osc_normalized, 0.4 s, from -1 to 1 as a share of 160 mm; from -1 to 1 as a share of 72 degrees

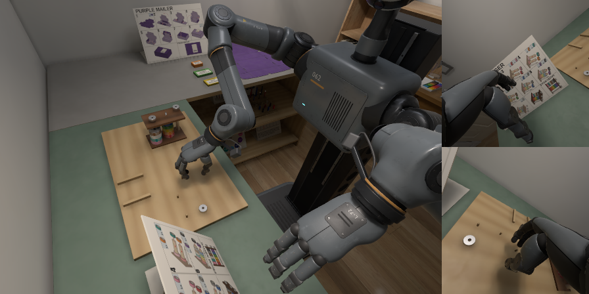R 554 -41 85, 0 -1 -100, 96 -27 0, 38, tips 17 20 124, 26 74 124, 6 74 125, -13 41 66. L 498 322 269, 0 0 -100, -100 0 0, 96, tips 17 13 122, 29 -106 123, 6 -107 125, -18 -107 121. Base. Camera 707 388 660, -34 -62 -71, -90 44 5

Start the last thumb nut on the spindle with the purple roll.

[0.069, 0.482, -0.090, -0.001, 0.001, 0.353, 0.22, 0.000, 0.000, 0.000, 0.000, 0.000, 0.000, 0.000, 0.000, 0.000, 0.000, 0.000, 0.000, 0.000, 0.000, 0.000, 0.000, 0.000, 0.000, -1.00, 0.000, 0.000, 0.000, 0.000, 0.000, 0.000, 0.000, 0.000, 0.000, 0.000, 0.000, 0.000, 0.000, 0.000, 0.000]
